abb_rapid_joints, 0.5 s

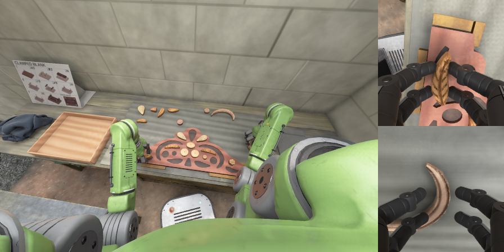R joints 43 -25 70 69 118 150 4, 351 -450 71, 1 0 -100, 33 94 0, 35, tips 19 -25 146, 18 26 147, -18 26 146, -18 -25 147. L joints -6 -46 86 70 124 143 -62, 394 166 74, 0 0 -100, 98 -20 0, 11, tips 18 14 146, 18 -13 146, -18 -17 146, -18 16 146. Torso joints 711. Base. Camera 101 -16 726, 55 -12 -83, -21 -98 0
T_ROB_R: MoveAbsJ [43.2,-24.8,69.9,68.8,118.3,150.2,4.1], vmax, fine, tool0;
T_ROB_R: g_MoveTo 35.3;
T_ROB_R: Set_thumb [18.6,-25.4,146.4];
T_ROB_R: Set_index [18.4,25.8,146.7];
T_ROB_R: Set_middle [-18.4,25.8,146.4];
T_ROB_R: Set_ring [-18.4,-25.2,146.8];
T_ROB_L: MoveAbsJ [-5.6,-45.7,85.8,70.1,124.1,142.8,-62.2], vmax, fine, tool0;
T_ROB_L: g_MoveTo 11.1;
T_ROB_L: Set_thumb [18.2,14.1,145.9];
T_ROB_L: Set_index [18.4,-13.0,145.8];
T_ROB_L: Set_middle [-18.4,-16.8,146.4];
T_ROB_L: Set_ring [-18.4,15.9,146.5];
Set_torso [711.1];
Set_base [0.0,0.0,0.0];

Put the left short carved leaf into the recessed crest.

T_ROB_R: MoveAbsJ [43.2,-24.6,70.0,68.5,118.1,150.4,4.1], vmax, fine, tool0;
T_ROB_R: Set_thumb [18.6,-25.9,146.5];
T_ROB_R: Set_index [18.4,25.8,146.8];
T_ROB_R: Set_middle [-18.4,25.6,146.4];
T_ROB_R: Set_ring [-18.4,-25.1,146.7];
T_ROB_L: MoveAbsJ [-5.3,-45.9,85.8,70.3,124.1,142.7,-62.3], vmax, fine, tool0;
T_ROB_L: g_MoveTo 0.0;
T_ROB_L: Set_thumb [18.2,4.9,142.3];
T_ROB_L: Set_index [18.4,0.5,140.3];
T_ROB_L: Set_middle [-18.4,0.7,139.4];
T_ROB_L: Set_ring [-18.4,-0.9,139.7];
Set_base [0.0,0.2,0.0];
